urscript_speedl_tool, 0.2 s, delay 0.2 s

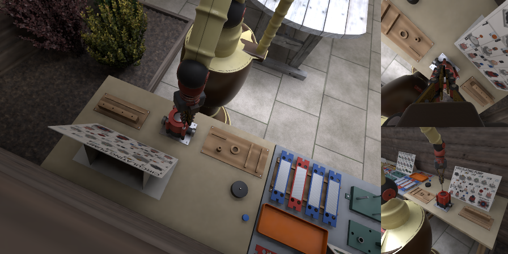R 45 736 372, 0 100 1, -92 0 -39, 4. Base. Camera 1756, 8 91 42, 100 -8 0

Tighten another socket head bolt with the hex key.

speedl(in_tool([-0.003, 0.011, 0.000, 0.04, -0.02, 2.20]), a=5)
rq_move(255)
set_base([0.000, 0.000, 0.00])
